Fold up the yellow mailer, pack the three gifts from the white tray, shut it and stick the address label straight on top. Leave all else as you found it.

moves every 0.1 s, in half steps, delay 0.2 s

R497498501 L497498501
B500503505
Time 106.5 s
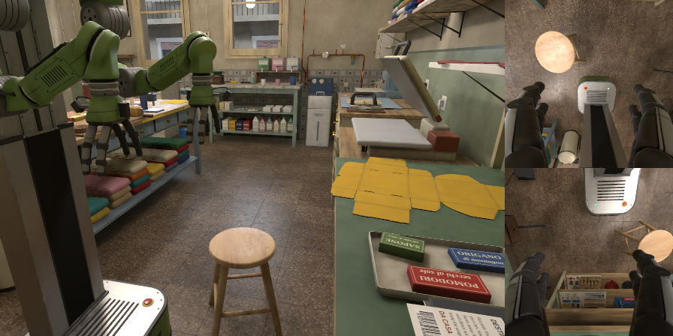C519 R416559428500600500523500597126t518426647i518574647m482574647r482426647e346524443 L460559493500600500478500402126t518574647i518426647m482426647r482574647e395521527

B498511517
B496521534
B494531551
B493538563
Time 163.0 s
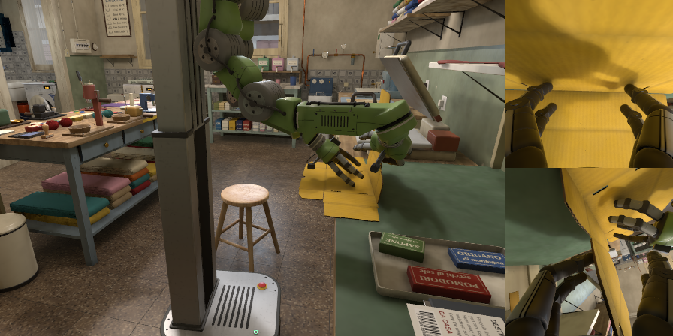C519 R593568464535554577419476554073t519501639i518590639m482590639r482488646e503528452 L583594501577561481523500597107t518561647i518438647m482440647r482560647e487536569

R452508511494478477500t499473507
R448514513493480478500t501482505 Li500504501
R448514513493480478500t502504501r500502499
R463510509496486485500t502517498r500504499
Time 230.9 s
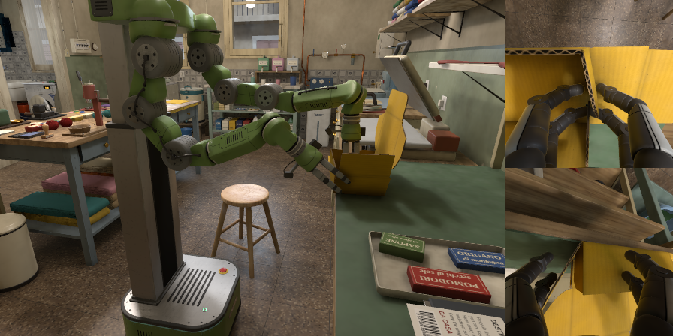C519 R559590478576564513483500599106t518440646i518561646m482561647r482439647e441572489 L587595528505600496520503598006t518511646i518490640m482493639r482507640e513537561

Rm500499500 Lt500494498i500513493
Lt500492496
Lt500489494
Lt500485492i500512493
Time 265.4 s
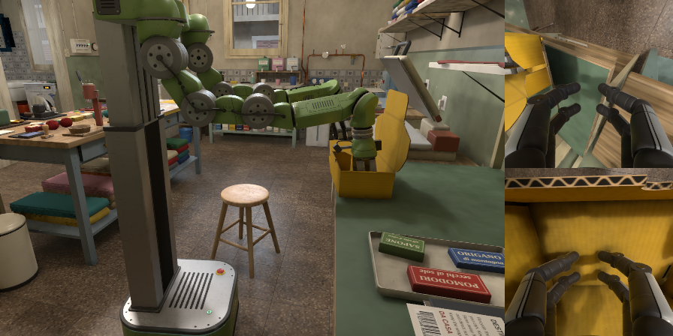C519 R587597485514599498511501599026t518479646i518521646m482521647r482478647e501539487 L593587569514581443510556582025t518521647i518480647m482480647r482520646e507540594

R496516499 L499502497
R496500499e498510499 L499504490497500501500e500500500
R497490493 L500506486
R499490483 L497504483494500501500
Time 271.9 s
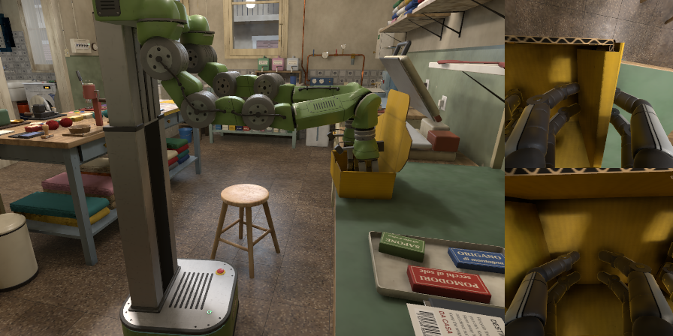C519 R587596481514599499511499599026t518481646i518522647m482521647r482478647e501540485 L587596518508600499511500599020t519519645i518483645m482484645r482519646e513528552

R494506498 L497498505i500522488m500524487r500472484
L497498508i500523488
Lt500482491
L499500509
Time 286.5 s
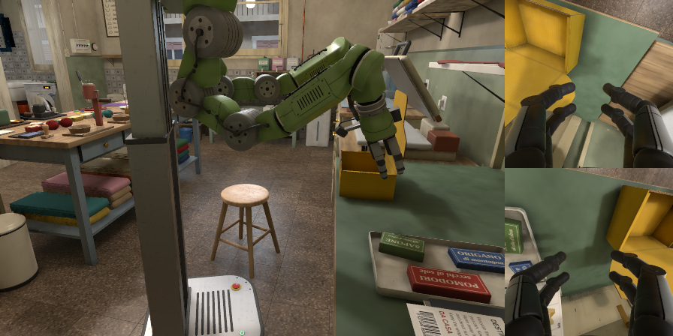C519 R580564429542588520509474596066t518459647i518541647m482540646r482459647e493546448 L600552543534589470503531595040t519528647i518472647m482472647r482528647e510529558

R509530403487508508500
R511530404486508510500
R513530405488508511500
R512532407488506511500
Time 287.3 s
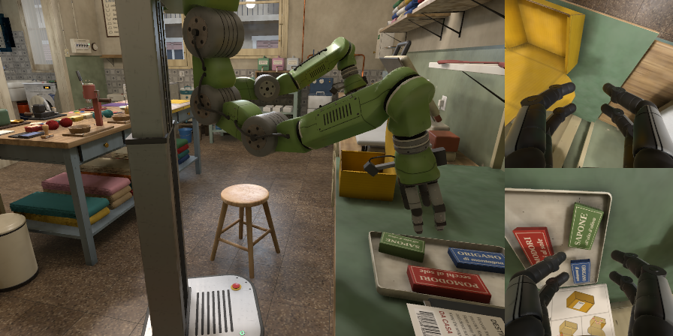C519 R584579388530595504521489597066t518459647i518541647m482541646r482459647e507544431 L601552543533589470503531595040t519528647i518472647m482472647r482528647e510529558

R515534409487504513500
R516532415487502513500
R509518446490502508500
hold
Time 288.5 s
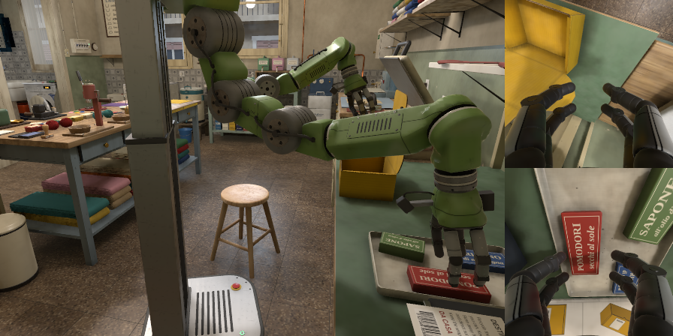C519 R589590369520598495526500597066t518459647i518541647m482541646r482459647e517539421 L601552542533589470503531595040t519528647i518472647m482472647r482528647e510529558

R502512508
R501508510
R500502514
R499496509e502510504 Le503498499
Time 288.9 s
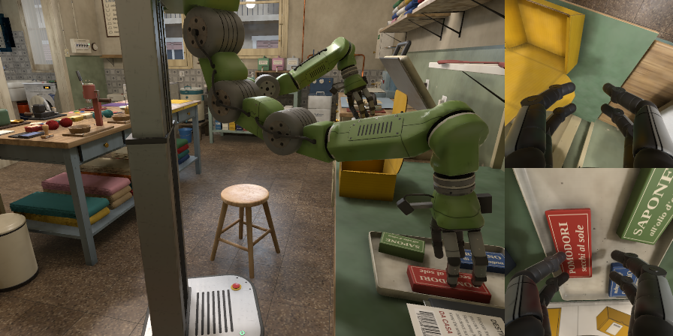C519 R590592371520598494527500596067t518458646i518541647m482541646r482459647e518540423 L601552543533589470503531595040t519528647i518472647m482472647r482528647e509529558

R497492498e501502498
R493492478e501494488
R488496468e502488482
R489508476e502498487 Le503500499
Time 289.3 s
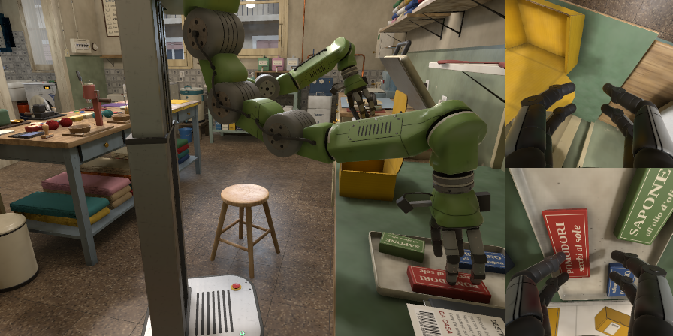C519 R590591372520598494527500596066t518459647i518541647m482541646r482459647e518542423 L601552543533589470503531595040t519528647i518472647m482472647r482528647e509529558

R496514492
R497518501
R499518502
R499512502
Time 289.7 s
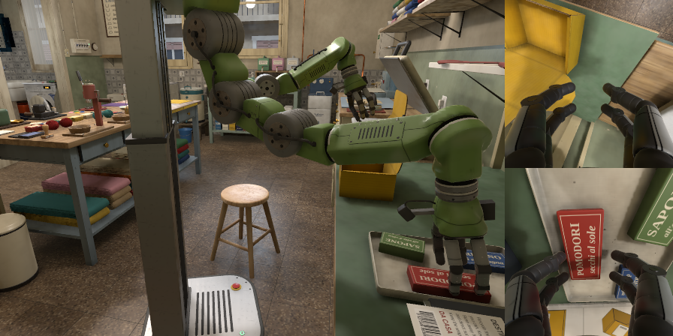C519 R589593367520598495526500596066t518459647i518541647m482541646r482459647e518541420 L601552542533589470503531595040t519528647i518472647m482472647r482528647e509529558

hold
hold
hold
Rt500503500i500497500m500497500r500503500
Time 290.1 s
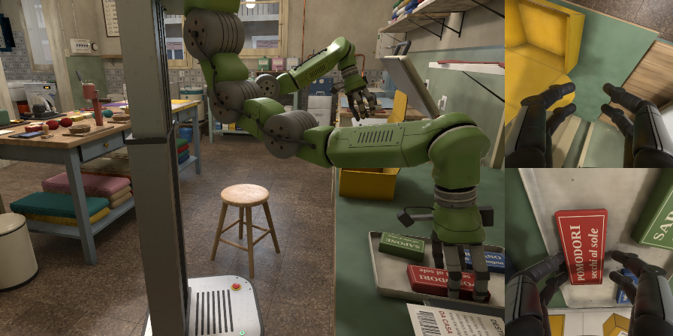C519 R589596367520598495526500596066t518459647i518541647m482541646r482459647e518542421 L601552543533589470503531595040t519528647i518472647m482472647r482528647e509529558

Rt500508500i500492500m500492500r500508500
Rt500512500i500488500m500488500r500512500
Rt500512500i500488500m500488500r500512500
Rt500501500i500499500m500499500r500501500
Rt500507498i500490497m500489497r500510497
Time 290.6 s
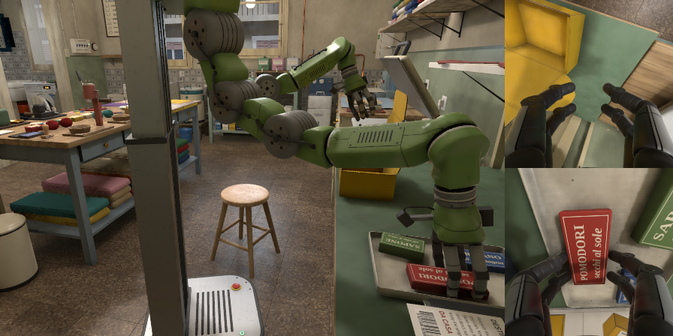C519 R589596367520598495526500596054t518465647i518535647m482535647r482465647e518542421 L601552543533589470503531595040t519528647i518472647m482472647r482528647e509529558

Rt500514496i500479494m500479494r500520494
Rt500518495i500474492m500473492r500526492
Rt500518495i500475493m500474493
hold
hold
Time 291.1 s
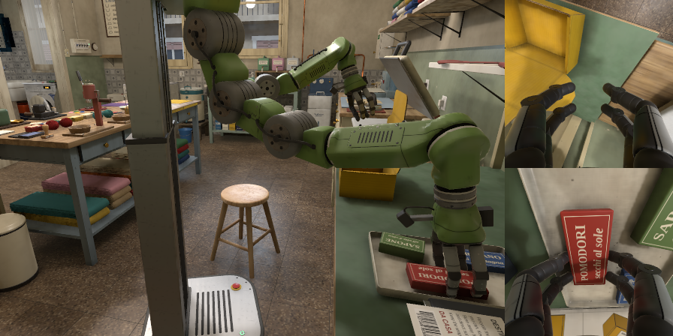C519 R589596367520598495526500596050t518467646i518533646m482533646r482467646e518542421 L601552543533589470503531595040t519528647i518472647m482472647r482528647e509529558

hold
R497494501
R497480501
R499466502
R498458503
R498460503
R496474502
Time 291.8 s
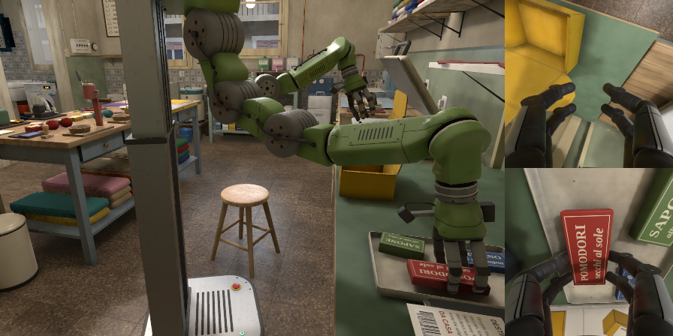C519 R589592367520598495527500596050t518467646i518533646m482533646r482467646e518540420 L601552543533589470503531595040t519528647i518472647m482472647r482528647e509529558

R497488501
hold
hold
R487488544e487508527
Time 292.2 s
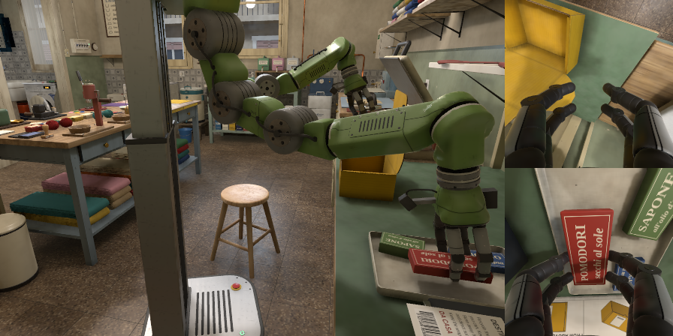C519 R589588368520598495527500596050t518467646i518533646m482533646r482467646e518539420 L601552543533589470503531595040t519528647i518472647m482472647r482528647e509529558

R477478588500502500500e471518555 Le500496500
R469472612
R469474612503502499500
R472476611502502497500
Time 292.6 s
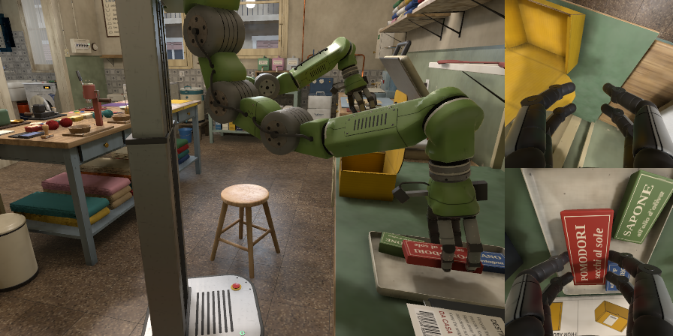C519 R587585378520598494527500596050t518467646i518533646m482533646r482467646e513542429 L601552542533589470503531595040t519528647i518472647m482472647r482528647e509528558

R475478610501502496500
R476478612501500496500
R478476613501498496500
R479476611504496498500
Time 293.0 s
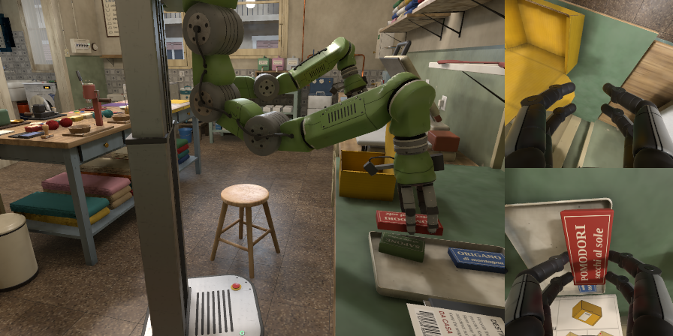C519 R582580401523597493529500596050t518467646i518533646m482533646r482467646e503546442 L601552543533589470503531595040t519528647i518472647m482472647r482528647e509528558

R481476612507496500500
R483476612509496501500
R488476612509496501500
R495478612509496504500
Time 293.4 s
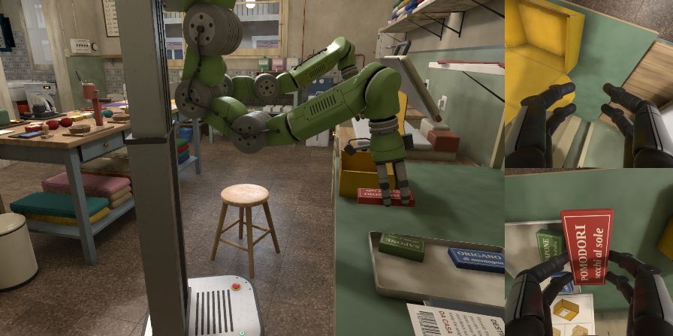C519 R578576420525597495527498596050t518467646i518533646m482533646r482467646e497546449 L601552543533589470503531595040t519528647i518472647m482472647r482528647e509528558

R502478612508496506500
R508482614
R516484614503498502500e521492526
R521486613501498503500e532492528
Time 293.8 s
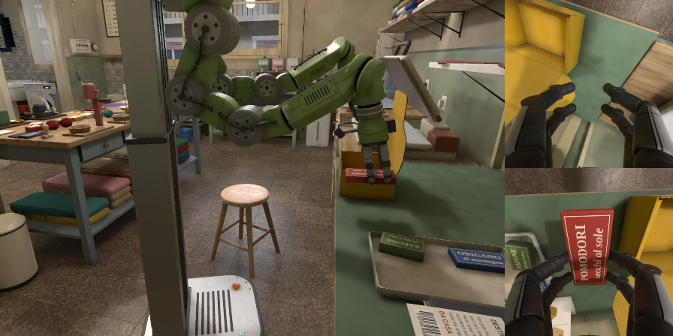C519 R578571446523597501525493597050t518467646i518533646m482533646r482467646e494542456 L601552543533589470503531595040t519528647i518472647m482472647r482528647e509528558

R528488610e539484531
R533490609496500502500
R534492607494502501500
R539492608493500500500
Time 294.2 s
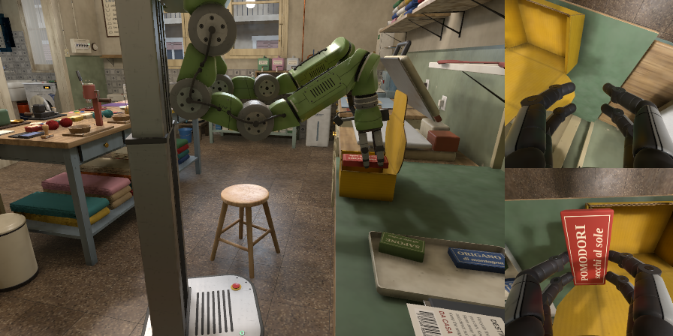C519 R583569468521598500525494597050t518467646i518533646m482533646r482467646e501539462 L601552543533589470503531595040t519528647i518472647m482472647r482528647e509528558

R537496599494500501500
R524522564494500501500
R511550524
R502568501501500498500
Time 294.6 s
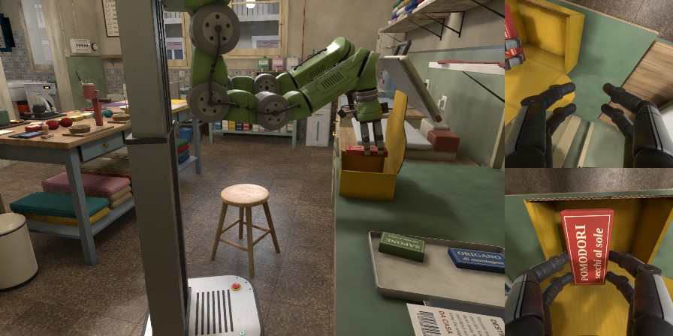C519 R592569489520598495525500597050t518467646i518533646m482533646r482467646e511535471 L601552543533589470503531595040t519528647i518472647m482472647r482528647e509528558

R499570494
R499572494
R501568496
R501552498
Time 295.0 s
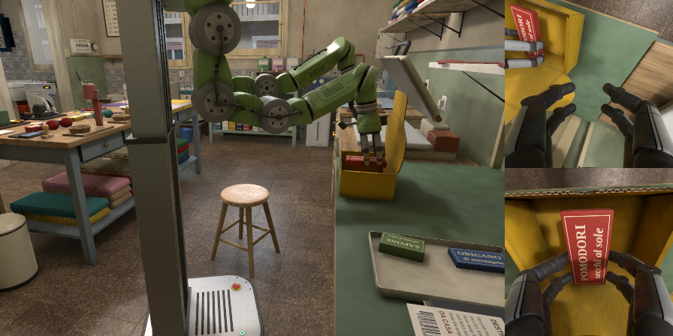C519 R593582490520598494526500597050t518467646i518533646m482533646r482467646e509542470 L600552543533589470503531595040t519528647i518472647m482472647r482528647e509528558

R500536500
R498528499
R497526498
R497516498
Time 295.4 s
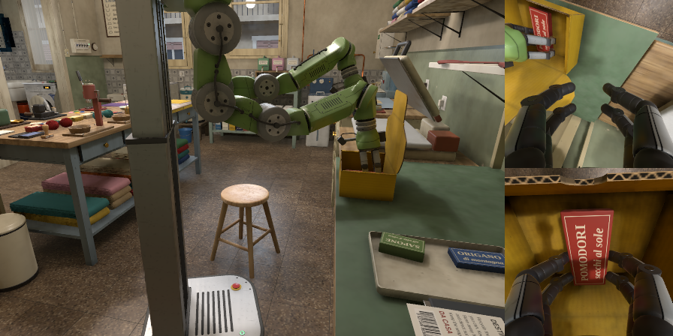C519 R593593490520598495526500597050t518467646i518533646m482533646r482467646e508545469 L601553543533589470503531595040t519528647i518472647m482472647r482528647e509528558

R497504501
hold
hold
hold
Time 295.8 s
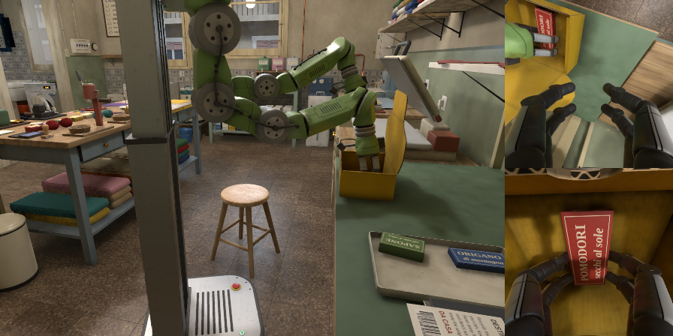C519 R593596490520598495525500597050t518467646i518533646m482533646r482467646e508546469 L601552543533589470503531595040t519528647i518472647m482472647r482528647e509528558

R498498499
R499498497
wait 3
Rt500509499i500487498m500487498r500513498
Rt500499500i500499500m500499500r500501500
Ri500501500m500501500r500499500
Rt500499500i500501500m500501500r500499500
Rt500499500i500502500m500502500r500499500
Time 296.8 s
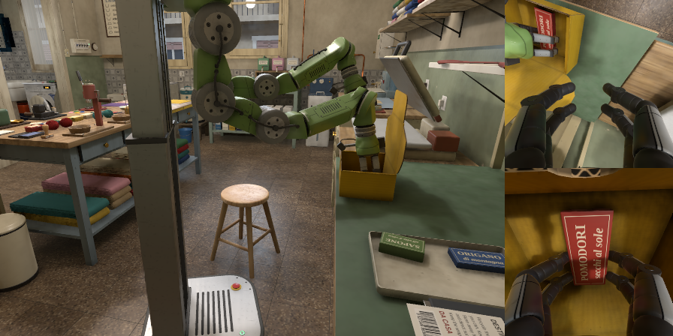C519 R593596490520598495525500597054t518465647i518535646m482535646r482465647e508546469 L601552543533589470503531595040t519528647i518472647m482472647r482528647e509528558

Rt500498500i500502500m500502500r500498500
Rt500493500i500507500m500507500r500492500
R498500499t500494500i500506500m500506500r500493500
Rm500504500r500495500
hold
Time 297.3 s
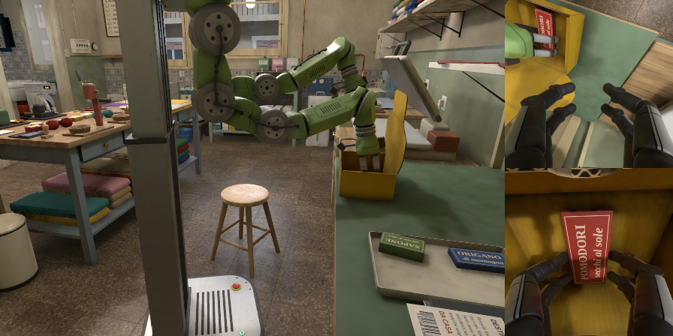C519 R593596490520598495525500597063t518461647i518539647m482539646r482461647e508546469 L601552543533589470503531595040t519528647i518472647m482472647r482528647e509528558

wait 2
R497488501
R497474501
R497462501
R497458501e509492504
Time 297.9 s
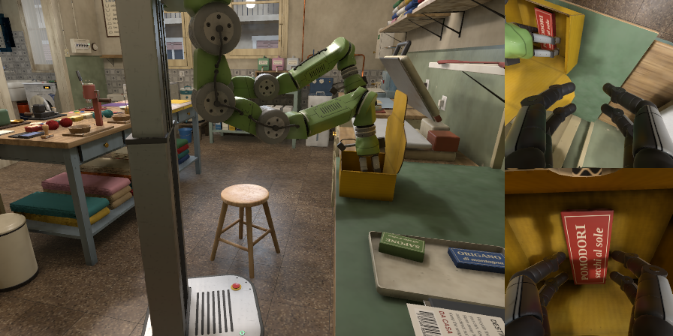C519 R593595490520598495525500597068t518458647i518542646m482541646r482458647e508546469 L601552543533589470503531595040t519528647i518472647m482472647r482528647e509528558

R497442501
R497418501
R496398499
R493392500
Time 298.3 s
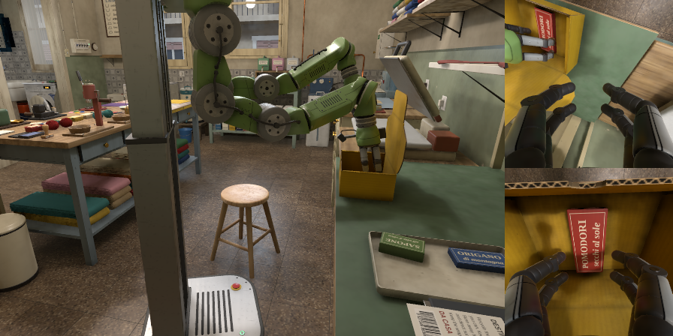C519 R593587490520598495525500597068t518458647i518542646m482541646r482458647e509544470 L601553543533589470503531595040t519528647i518472647m482472647r482528647e509529558

R488416478500498500500
R482462437502494497500
R475502404505490496500
R473514393506490494500
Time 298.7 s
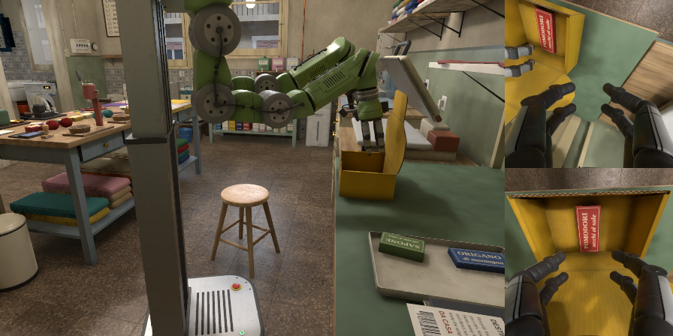C519 R591566487521598495524499597068t518458647i518542646m482541646r482458647e509536468 L601552543533589470503531595040t519528647i518472647m482472647r482528647e509528558

R471514392506490494500
R471512396504492493500
R471514396503492495500e466530468 Le503498499
R472514397502494494500
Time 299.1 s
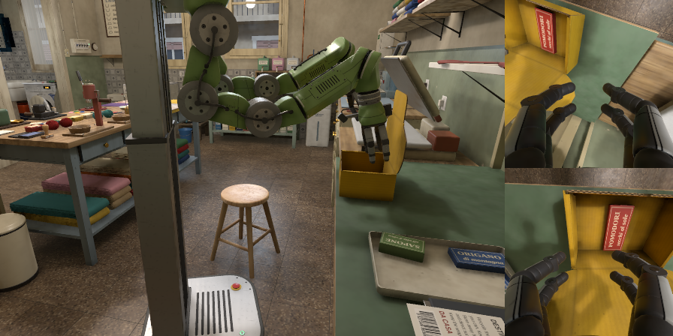C519 R586568466526597502517494598068t518458647i518542646m482541646r482458647e499542459 L601552543533589470503531595040t519528647i518472647m482472647r482528647e509528558

R476516395501498496500
R483514395501500496500
R495520396498502496500
R512520400495504497500
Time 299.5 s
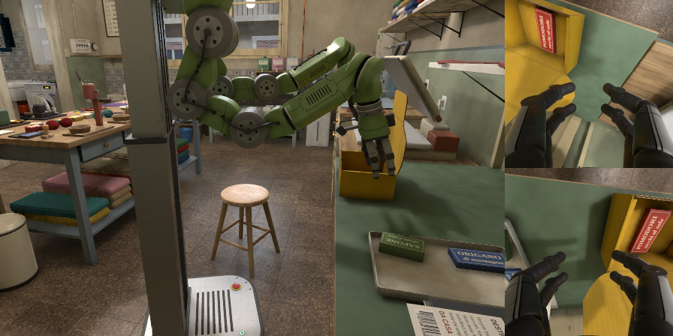C519 R581571444530595505513491599068t518458647i518542646m482541646r482458647e494546453 L601552543533589470503531595040t519528647i518472647m482472647r482528647e509528558

R530522405494504498500
R548520410491504499500
R559520415491504499500
R563520417493502500500
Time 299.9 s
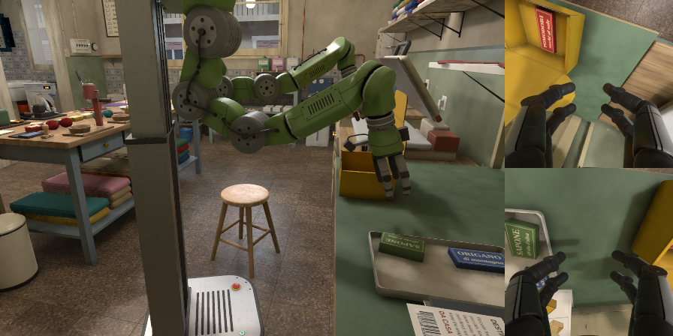C519 R585576424531595502515493599068t518458647i518542646m482541646r482458647e501547447 L601552543534589470503531595040t519528647i518472647m482472647r482528647e509528558

R563520420493502500500
R562520418
R563520420496504499500
R564520418497506501500
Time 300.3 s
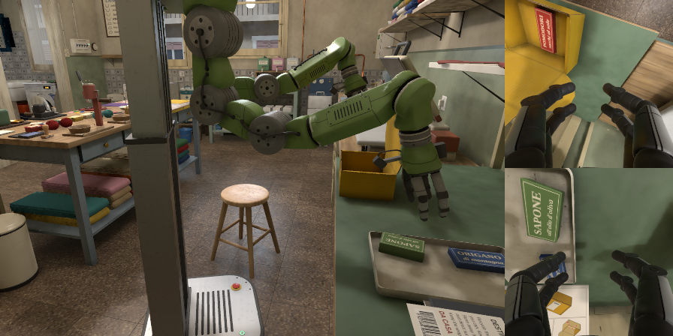C519 R597581406530595498516497599068t518458647i518542646m482541646r482458647e514544438 L601552543533589470503531595040t519528647i518472647m482472647r482528647e509528558

R563518420496508502500
R565518421495508504500
R551512438494508501500
R527504470
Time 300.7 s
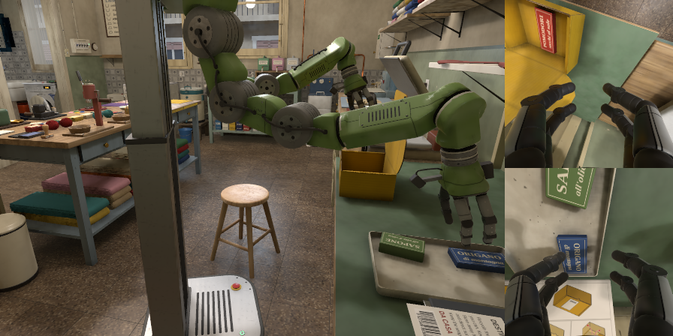C519 R610586388527596496520498598068t518458647i518542646m482541646r482458647e528534427 L601552543534589470503531595040t519528647i518472647m482472647r482528647e509528558

hold
R498494506498500499500
hold
hold
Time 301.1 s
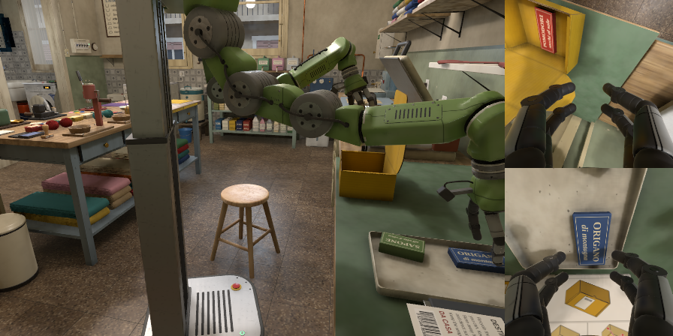C519 R616588382527596494522500598068t518458647i518542646m482541646r482458647e531531424 L601553542533589470503531595040t519528647i518472647m482472647r482528647e509528558

R499510504
R499520504500502500500
R498524506
R497522508498502499500
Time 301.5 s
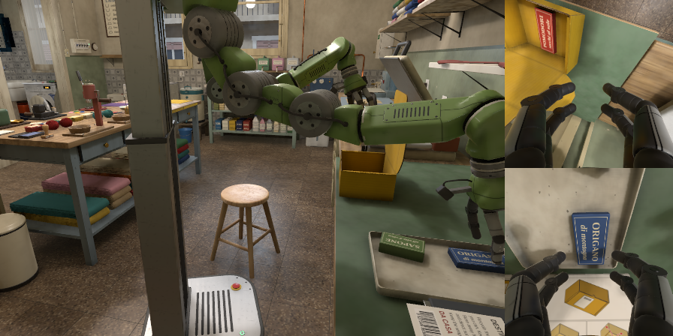C519 R615589382527596494522500598068t518458647i518542646m482541646r482458647e532531425 L601552543533589470503531595040t519528647i518472647m482472647r482528647e509528558

R497522505498502499500
R496522502
R497512501
hold
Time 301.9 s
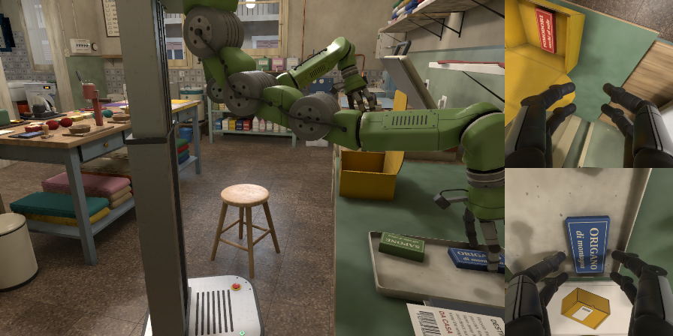C519 R616594383527596493523500597068t518458647i518542646m482541646r482458647e531533425 L601552543533589470503531595040t519528647i518472647m482472647r482528647e509528558

hold
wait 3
R497496505
hold
hold
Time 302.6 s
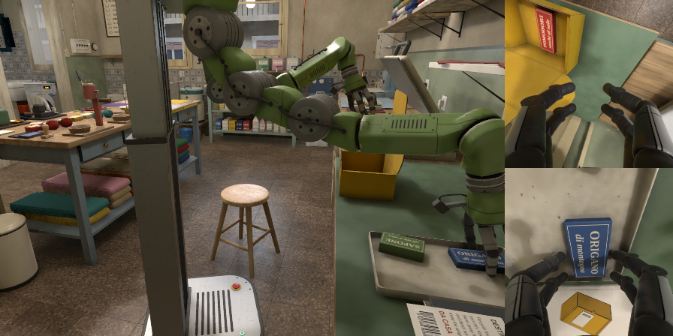C519 R616595383527596493524500597068t518458647i518542646m482541646r482458647e531533425 L601552543533589470503531595040t519528647i518472647m482472647r482528647e509528558

hold
Rt500503500i500497500m500497500r500503500
Rt500508500i500492500m500492500r500508500
Rt500512500i500488500m500488500r500512500
Rt500512500i500488500m500488500r500512500
Rt500512500i500492500m500488500r500512500
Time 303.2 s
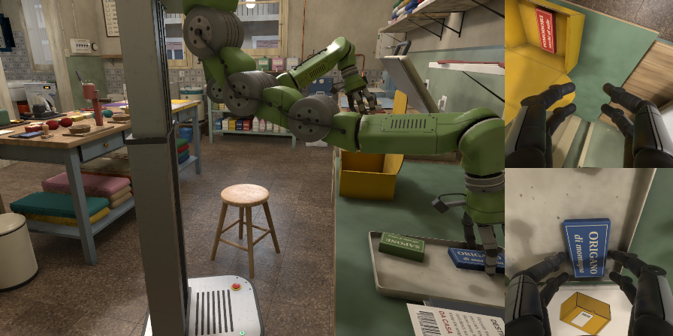C519 R616595383527596493524500597058t518463647i518537647m482537646r482462647e531534426 L601552543533589470503531595040t519528647i518472647m482472647r482528647e509528558

Rt500504499i500494499m500496499r500504499
Rt500510497i500482496m500490497r500510497
Rt500517494i500472491m500480493r500517493
Rt500519494m500479493r500519493
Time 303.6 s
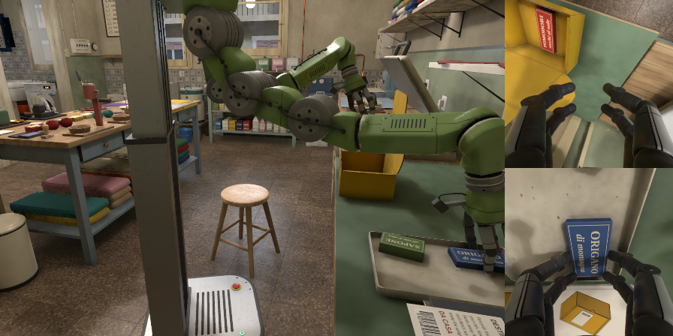C519 R615595383527596493524500597051t518468647i518534647m482529646r482473646e531534426 L601552543533589470503531595040t519528647i518472647m482472647r482528647e509528558

hold
Rt500518495r500520494
hold
R496494502
R496482502
R499466502
